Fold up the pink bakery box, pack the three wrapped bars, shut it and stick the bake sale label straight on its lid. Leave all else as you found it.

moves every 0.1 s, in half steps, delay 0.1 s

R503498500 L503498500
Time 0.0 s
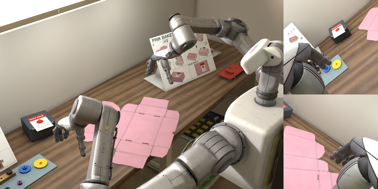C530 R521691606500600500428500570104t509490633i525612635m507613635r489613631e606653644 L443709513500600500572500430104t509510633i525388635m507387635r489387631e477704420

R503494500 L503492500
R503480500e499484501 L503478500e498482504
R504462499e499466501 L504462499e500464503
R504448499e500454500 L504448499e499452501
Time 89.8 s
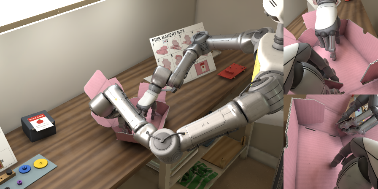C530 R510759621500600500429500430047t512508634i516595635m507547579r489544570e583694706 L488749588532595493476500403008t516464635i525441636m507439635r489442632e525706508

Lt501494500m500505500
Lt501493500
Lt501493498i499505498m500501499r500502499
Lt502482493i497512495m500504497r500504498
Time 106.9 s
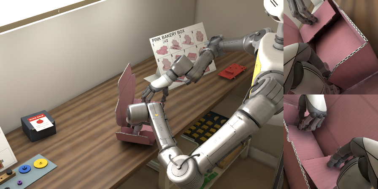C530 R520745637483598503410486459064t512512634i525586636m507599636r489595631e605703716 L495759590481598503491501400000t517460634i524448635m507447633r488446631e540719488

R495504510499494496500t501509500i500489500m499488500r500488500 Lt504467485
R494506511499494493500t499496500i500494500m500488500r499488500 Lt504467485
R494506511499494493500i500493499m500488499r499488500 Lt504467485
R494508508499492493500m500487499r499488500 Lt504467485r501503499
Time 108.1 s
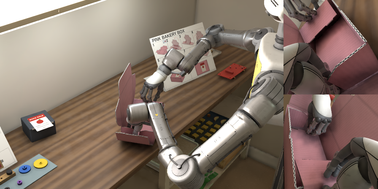C530 R516742640488599497422488438014t516535631i524558632m507572633r489576632e602690721 L495759590481598503491501400000t517460634i524448635m507447633r489446631e540719488

R491512508499486493500t500513496i499492498r500488499 Lt504467485
R491512511500484494500t499505498i500498500m500501501 Lt504467485
R491512511500480494500t499500500i500502502m500503502 Lt504467485
R492512510500478494500t498495501i500505502m500504501r500496499 Lt504467485
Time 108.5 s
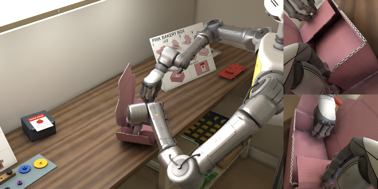C530 R515742641491599495431490428007t517537631i524553631m507568633r489566632e600683721 L495759590481598503491501400000t517460634i524448635m507447633r489446631e540719488

R491512511500478494500t498496502i501509503m500502501r500500499 Lt504467485
R494512511500474494500t499497502i501516503m500502501r500508499 Lt504467485
R494510511500466494500t499496502i501518503m500502501r500505499 Lt504467485
R495508507503454494500t499496501i501519503m500502501r500506500 Lt504467485
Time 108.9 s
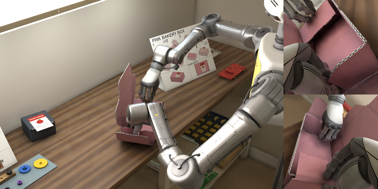C530 R514742642494600493446491417019t516532633i524563634m507571634r489568631e595675721 L495759590481598503491501400000t517460634i524448635m507447633r489446631e540719488

R498506504503464497500i500508501r500504501 Lt504467485
Ri500501500m500502502 Lt504467485
Ri500497500m500503502 Lt504467485
R500500500500500500500m500503502 Lt504467485
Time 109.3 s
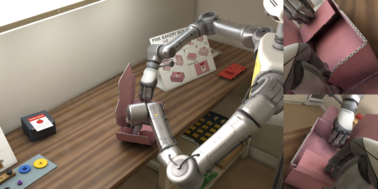C530 R513742643496600492463492408028t515529634i525575636m506571634r489573632e591672719 L495759590481598502491501400000t517460634i524448635m507447633r489446631e540719488

Rm500503502 Lt504467485
Rm500503501 Lt504467485
Rm500502501 Lt504467485
Lt504467485
Lt504467485
R501506499501492499500 Lt504467485
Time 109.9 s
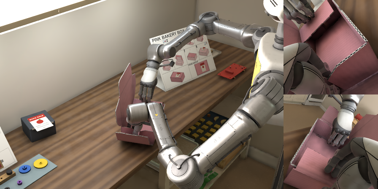C530 R513741643496600492463491408028t515529634i525573636m506573636r489573632e591672719 L495759590481598502491501400000t517460634i524448635m507447633r489446631e541719488

R503510500502480496500 Lt504467485
R503512500503478494500 Lt504467485
Lt504467485
Lt504467485
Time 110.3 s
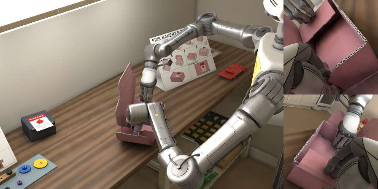C530 R513742643498600493473492404029t515529634i525573636m506574636r489573632e589673717 L495759590481598503491501400000t517460634i524448635m507447633r489446631e541719488

R503508500m501500501 Lt504467485
Lt504467485
R503512500494496500500 Lt504467485
R503518500486492502500m500499500 Lt504467485
R504520499477492504500 Lt504467485
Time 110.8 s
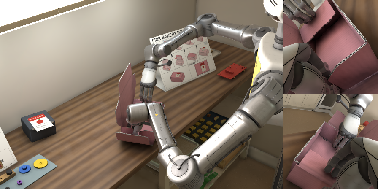C530 R513742642497599489475489404028t515529634i525573636m507574636r489573632e589674717 L495759590481598503491501400000t517460634i524448635m507447633r489446631e541719488

R503520500470496506500m500499500 Lt504467485
R500518494477500504500 Lt504467485
R498516489 Lt504467485
R497518484506500497500m500499501e479496489 Lt504467485
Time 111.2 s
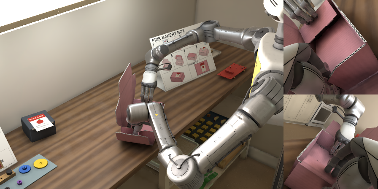C530 R513745641493596473478472407028t515529634i525573636m507573635r489573632e594683718 L495759590481598502491501400000t517460634i524448635m507447633r489446631e541719487

R496522487517498495500 Lt504467485
R498528491523498493500 Lt504467485
R499534493526500493500 Lt504467485
R499536496524500494500t500502500 Lt504467485
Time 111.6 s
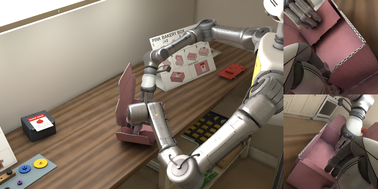C530 R513749639497599484478483404030t515527634i525573636m507574636r489573632e589680716 L495759590481598503491501400000t517460634i524448635m507447633r489446631e541719488

R499534496522500494500m500498499 Lt504467485
R500528497517500495500i500498499 Lt504467485
R500522497514500498500m500498499 Lt504467485
R499514499t500501500 Lt504467485
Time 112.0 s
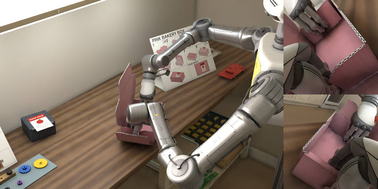C530 R513755639500600498478498403028t515528634i525573635m507573635r489573632e584679713 L495759590481598503491501400000t517460634i524448635m507447633r489446631e541719488

Lt504467485
Ri499499500 Lt504467485
Lt504467485
R500502500t500502500i499501501r500499500 Lt504467485
Rt501513497i500494499m500496499r500495500 Lt504467485
Rt502525492i499487496m500493498 Lt504467485
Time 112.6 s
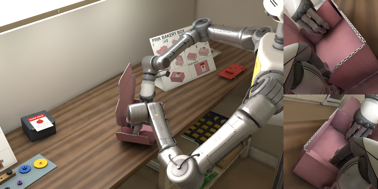C530 R513756639500600500478500403028t515529634i524573636m507573635r489573632e583679712 L495759590481598503491501400000t517460634i524448635m507447633r489446631e541719488

Rt503532488i499482494m499490497 Lt504467485
Rt502526490i499488496m499493497 Lt504467485
R499498493500500500500t502526489i499491497 Lt504467485
Rt501525490m500498499 Lt504467485
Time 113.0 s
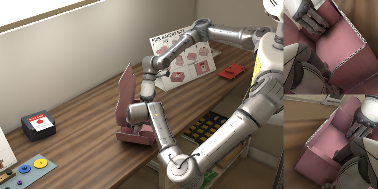C530 R513757640500600500477500403012t516537633i524564633m506565633r489568632e583679712 L495759590481598502491501400000t517461634i524448635m507447633r489447631e541719487

Rt501527489i499490496m500495499r500497500 Lt504467485
Rt501526489 Lt504467485
Rt501527489 Lt504467485
R496496493493500501500t501527489i499490497m500496499 Lt504467485
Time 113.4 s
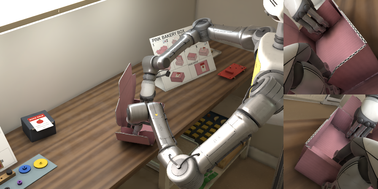C530 R513757640500600501477501403011t516537633i524564633m506565633r489566632e583679712 L495759590481598502491501400000t517461634i524448635m507447633r489447631e541719487

R493492495484500503500t501527489 Lt504467485
R493490498478500506500t501527489 Lt504467485
R494492500476500506500t500526489m500496498 Lt504467485
R496494498476500506500t500525489 Lt504467485
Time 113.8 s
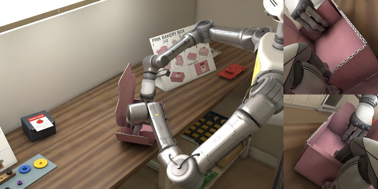C530 R513756641498599490477489403010t517538633i525564634m506565634r489566632e586681714 L495759590481598502491501400000t517461634i524448635m507447633r489447631e541719487

R497496497478500506500t500525490i498489496 L500532494t504467485
R497496497480500505500t499524490r500499499e513522502 Lt504467485
R496494496483500505500t499523490 Lt504467485i496517492
R494494497487500504500t498522491r500498499 Lt504467485
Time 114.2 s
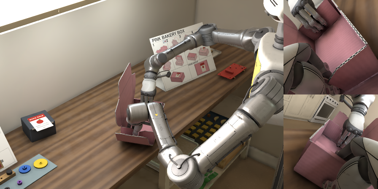C530 R513755641494597475478475406008t517540632i524563634m506564634r489566631e591686715 L495759590481598502492501400000t517461634i524448635m507447633r489447631e541719487

Rt498522490i499491496r499500500 Lt504467485
Rt498524490i499488495m500494498r500496499 Lt504467485
Rt498523490 Lt504466485
Rt498523491i498489496 Lt504466485
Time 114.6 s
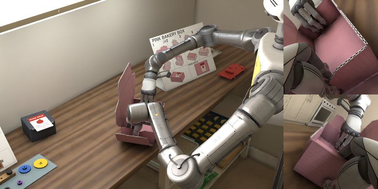C530 R513755642493596472478471407005t517541632i525562633m506563633r489564631e593688716 L495759590481598502492501400000t517461634i524449635m507448633r489447630e541719487

Rt497523490r500497499 Lt504466485
Rt497523490 Lt504466485
R495496491504500499500t497523490 Lt504466485
R495498491516500497500t497523490r500497499 Lt504466485
R495498488523500496500t496523490 Lt504466485
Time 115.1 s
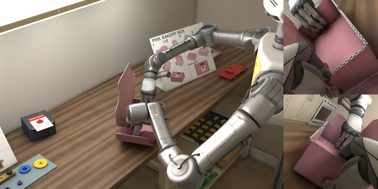C530 R513755642495596474478474406005t517541632i524562633m506562633r489563631e592688716 L495759590481598502492501400000t517461634i524449635m507448633r489447630e541719487

R496498490524500494500t496523490 Lt504466485
R495498491524500494500t496525490i499489496m500495499r500497499 Lt504466485
R495498491527500494500t496525490 Lt504466485
R496500490530500494500t496525490 Lt504466485
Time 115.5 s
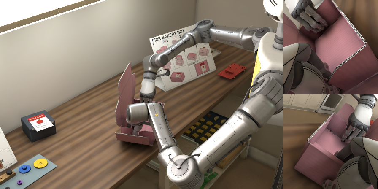C530 R513756641499600492477492403004t517541633i524561633m507562633r489562630e587681714 L495759590481598502492501400000t517461634i524449635m507448633r489447630e541719488

R495500488533500492500t496526488i499488495m499494498 Lt504466485
R495500488529500493500t496527488e462470475 Lt504466485
R496498493t496528488i498489496e474478483 Lt504466485
Rt495528487e492494494 L500530494t504466485
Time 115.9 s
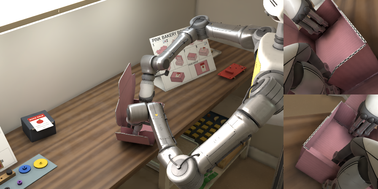C530 R513756641503599512477513403004t517540633i525560633m506561633r489561630e579674710 L495759590481598502492501400000t517461634i524449635m507448633r489447630e540719488

Rt495529487 Lt504466485
Rt495528487i499489496 Lt504466485
Rt495528487 Lt502482494i498508497m499503499r500501499
Rt495528487 Lt500499500i500499500m500501500r500501500
Rt494529487i499490496 Lt500501500m500499500r500499500
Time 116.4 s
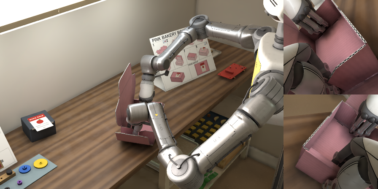C530 R513756641503599513478513403004t517540633i524560634m506561634r489561630e579674709 L495759590481598502491501400000t516462634i524449635m507448633r489447630e541719488

Rt494529487
Rt494529487 Lt500500499i500498501m500498500r500498500
Rt494529487 Lt500501500i500497501r500498500
Rt493529487 Lt499504500i501491502m501495500r500494500
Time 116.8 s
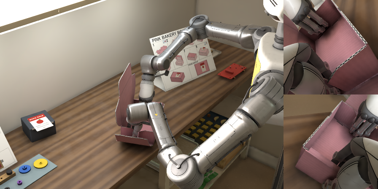C530 R513756641503599512477513403004t517540633i525560634m506561634r489561630e579674709 L495759590481598502491501400000t516464634i524450634m507446633r489446630e540719488

Rt493529487 Lt499507500i501482501m500489501r500488501
Rt493529487 Li501483499r500491501
Rt493529487 Lt499507501i502475500m499493502r500493501
Rt493529487 Lt498509502i502475501m499497501
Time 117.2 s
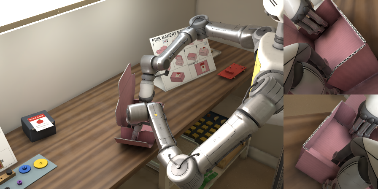C530 R513756641503599512477513403004t517540633i525560634m506561634r489561630e579674709 L495760590481598502491500400009t516464632i523442632m507436634r489435631e540719488

Rt492529487m500496499 Lt499505502i501484503r500499500
Rt492529487 Lt500493499i500501502m500502499r500504500
Rt492522491i499494498m501498500 Lt501481494i499512500m500506497
Rt492523490r500499500 Lt503472489i499518497m500509496
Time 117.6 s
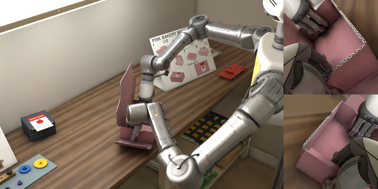C530 R512756641503599512477513403004t517540633i525560634m506561634r489561630e579674709 L495759590481598503491501400016t516465633i524431633m507435634r489435632e541719488

Rt492526489i498492497m500496499 Lt503471488
Rt493529487i498490496m500495498r500498499 Lt503472489m500503500
Rt493529486 Lt501483494i500501500m500499501
Rt493529486 L505514506t500489496i500498501m500497501
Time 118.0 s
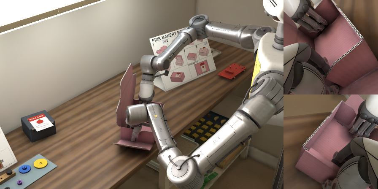C530 R512756641503599513477513403004t517540634i525560634m507561634r489561630e579673710 L494760588481598502492500400000t517458631i524444631m507442632r489438631e541719487

Rt492529486m499496498 L504494504t500495498i500495502m500496501
Rt492529486 L504468504t499498500i500493503m500496502
Rt492529487r500499500 L504436504t499501501i501493503m500497502
Rt492521491i499494498m500497499r500499500 L503412500t499503502i501498501m500500501r500502500
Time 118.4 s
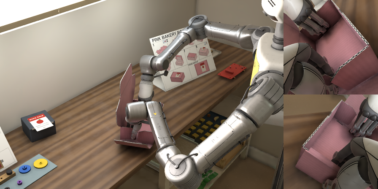C530 R512757641504599512478513403004t517540633i525560634m506561634r489561630e579674710 L494756589482598502491500400003t518457631i524437634m507438634r489438631e540718487

Rt492519492i499495498m500498499 L501398499t498508503i501497502m500496501r500495500
Rt492519492 L508406503504494499500
Rt492519492 L523430514510484499500i500498501
Rt492519492m500497499 L536458522513476499500
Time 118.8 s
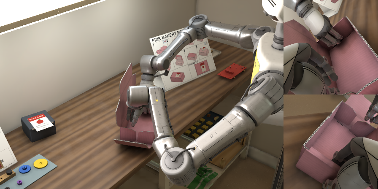C530 R512756641503599513478513403005t517541633i525561634m507562634r489561630e579673710 L496736590482598504495503400015t516465634i525434636m507434635r489433631e535710486

Rt492519492 L544480525516472499500
Rt492519492 L545490526518468500500
Rt492519492 L547494528520468501500
Rt492519492 L548496529520468501500
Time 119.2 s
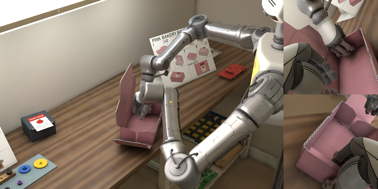C530 R512756641503599513478513403005t517541633i525561634m507562634r489561630e579673710 L504732596480597511516514402016t516465635i525433636m507433635r489433631e539717487

Rt492519492 L547496528518468500500
Rt492519492 L548496527518468500500
Rt492519492 L550496528520468501500
Rt492519492 L548498529520468501500
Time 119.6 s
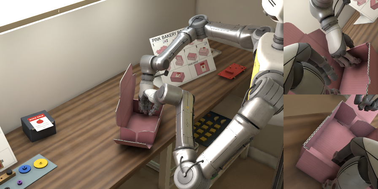C530 R512756641503599513478513403005t517541633i525561634m507562634r489561630e579673710 L514731602477595520539528412016t516465635i525433636m507433635r489433631e549731494

Rt492519492 L545500532518468502500
Rt492519492 L544502533517468504500
Rt492519492 L542506538515468505500
Rt492519492 L539512540515468508500
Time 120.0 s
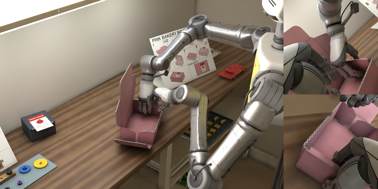C530 R512756641503599513478513403005t517541633i525561634m507562634r489562630e579673710 L522731609470592526557539428016t516465635i525433636m507433635r489433631e563745507

Rt492519492 L537518544514468512500e575540565
Rt492519492 L536522546512468513500e548524551
Rt492519492 L534524550512468513500e519508542
Rt492519492 L531526550512468513500e515504543
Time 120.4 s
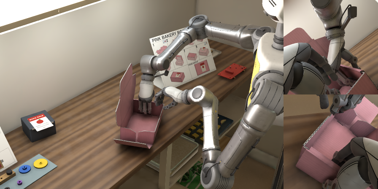C530 R512756641503599512478513403005t517541633i525561634m507562634r489562630e579674710 L530734619457586526569550448016t516465635i525433636m507433635r489433632e577754520

Rt492519493r500498499 L530526548512468513500e533508554
Rt492519493 L530524545512470513500e545510559
Rt492519492 L528518540511474512500e540506553
Rt492519492m500496499 L520512528507482507500
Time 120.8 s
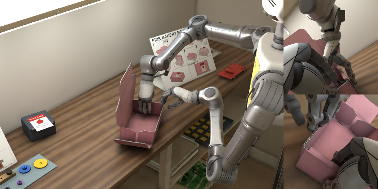C530 R512756641503599512478513403005t517541633i525561634m507562634r489561630e579674710 L535740630443579522573561469016t516465635i525433636m507433635r489433632e584755531

Rt492519492r500499499
Rt492519492
Rt492519492
Rt492519492r500499500
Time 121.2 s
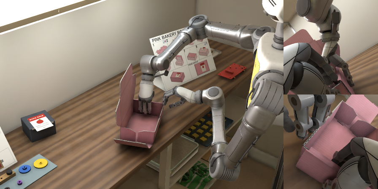C530 R512756641503599513478513403005t517541633i525561634m507562635r489562630e579674709 L537741632440578520573563475016t516465635i525433636m507433635r489433632e588756536

Rt492519492i499494499
Rt492519492
Rt492519492 L503496497
Rt492520492i499493497 L503496494
Rt492520492
Rt492520492
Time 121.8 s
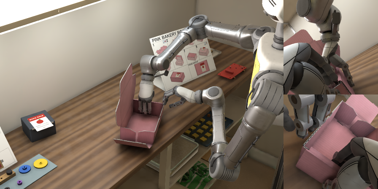C530 R512756641503599512478513403005t517541633i525561635m507562635r489562630e579674710 L537740632440578520573563474016t516465635i525433636m507433635r489433632e588756536

Rt492520492i499493498
Rt492520492 L497500500501500501500
Rt492520492 L474504504
Rt492520492 L453508507503498503500
Rt492520492 L453508507
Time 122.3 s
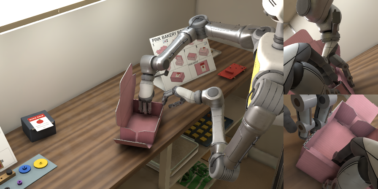C530 R512756641503599512478513403005t517541633i525561635m507562635r489562630e579674710 L535741632440577521573564475016t516465635i525433636m507433635r489433631e587755536

Rt492520492 L466504504500500500500
Rt492520492 L484504501495500488500
Rt492523490i498491497m499495498r500498499 L496508498491500475500e495494524
Rt491526489i498489496m499494498 L501510499490500471500t501497499e482490525
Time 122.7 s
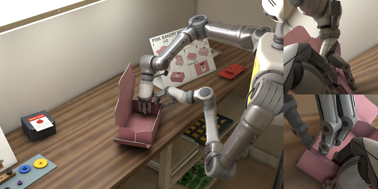C530 R512756641503599513477513403005t517541633i525561635m507562635r489562630e579674709 L527742634442579520575561475018t515468635i525433636m507433635r489433631e584754538

Rt492528487i498487495m499493497r500498499 L501508499490500474500e471486518
Rt492528487 L500512497494500484500e477490510
Rt492529487m500492497 Li500504499
Rt491529487 Lt500501500i500505499
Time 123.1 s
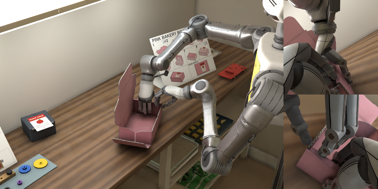C530 R512756641503599513477513403004t517541633i525561635m506561635r489561630e579674709 L528743634455588516583548472017t516465634i525430636m507433635r489433631e580752542

Rt491529486 L499514499i500506499
Rt491526488i498490496m500495497r500499500 Li500506499
Rt492520492i498493498m500496499r500500501 L499520499496500496500i500507498
Rt493516494i499495498m500497499r500501500 L500526497
Rt494513495i499496498 L501528499i499508498
Rt495511497i499496499m499497499
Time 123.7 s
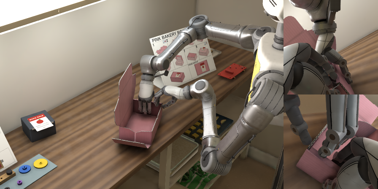C530 R512756641503599513477513403005t517541634i525562635m507562635r489562630e579674709 L528743634455588516583548472018t516466634i525429636m507433635r489433631e580752542

Rt496510497i499497499m499498499r500502501 Li499511498
Rt496509497 Li499512498
Rt496508497i500498499 L497526500i499513498
Rt497508497 L497536500493500490500i499514497
Rt497507498 L497546500492500488500i499515497
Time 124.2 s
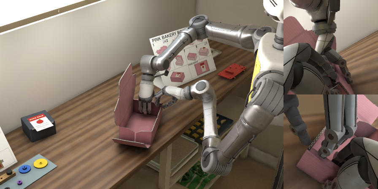C530 R512756641503599513477513403006t517540634i525562635m506562635r489564631e579674709 L528743634454587517583549473018t516466634i525429636m507433635r489433632e580752541

Rt497507498 L497548500489502488500i499516496
Rt497507498m500499500 Li499518496
Rt497508498i500499500 L492546500491500490500i498521495
Rt497508498 Li498522494
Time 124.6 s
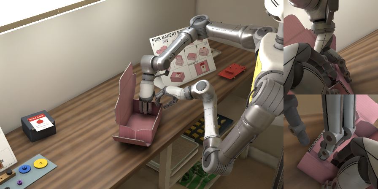C530 R513756641503599513477513403007t517539634i525562635m506562635r489564631e578674709 L529743634455588517583548472020t516466634i526426637m507433635r489433632e580752542

Rt497508498 Li497523494
Rt497508497 L490540501491504490500i497524493
Rt497508497 L490532501491508490500i496525492
Rt497508497 L490526501i497525492
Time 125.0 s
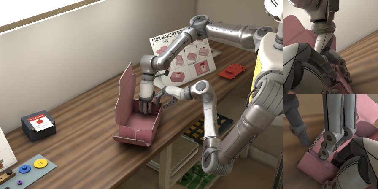C530 R513756641503599513477513403007t517539635i525562635m506562635r489564631e578674709 L528743634455588518583548471019t516466634i526429637m507433635r489433632e580752541

Rt497507498 L494522500i497525491
Rt497507498 L500518500
Rt497507498 L501518499t500499500
Rt497507498m500498499 L501518499t500498500
